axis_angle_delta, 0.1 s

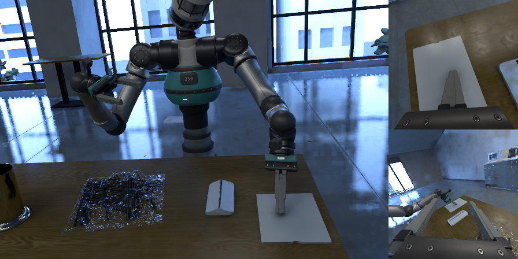R 401 -138 302, 49 87 -9, 80 -49 -35, 80. L 595 277 19, 55 -10 -83, -20 -98 -1, 0. Camera 1384 190 514, -94 -14 -32, -11 99 -9

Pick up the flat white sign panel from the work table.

right position: 0.0 0.1 0.0; rotation: -0.83 0.21 -0.51 0.1
left position: -3.1 3.9 -0.7; rotation: 0.82 0.22 0.52 4.9; gripper: 0.0
